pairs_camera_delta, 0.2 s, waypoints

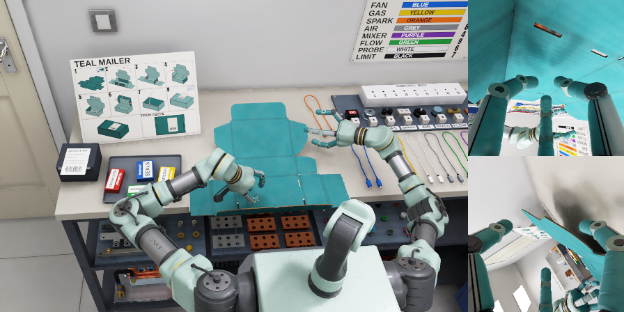R 281 -97 1556, -85 -20 48, -33 92 -22, 103, tips 0 -60 146, 52 30 147, -52 29 147. L 69 107 1426, 47 35 81, -81 -19 55, 27, tips 0 22 147, 18 -10 147, -18 -10 146. Base. Camera 1977, 4 -68 -73

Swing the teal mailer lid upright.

R: position x=-21 y=+8 z=+18 rotation rx=+0.0 ry=+0.2 rz=+0.3 grip=+1 thumb thumb_x=+0 thumb_y=+0 thumb_z=+0 index index_x=+0 index_y=+0 index_z=+0 middle middle_x=+0 middle_y=+0 middle_z=+0 | L: position x=+7 y=+14 z=+18 rotation rx=+0.3 ry=+0.1 rz=+0.6 grip=-1 index index_x=+0 index_y=+0 index_z=+0 middle middle_x=+0 middle_y=+0 middle_z=+0 | base forward=+0 left=+0 turn_left=+0.0
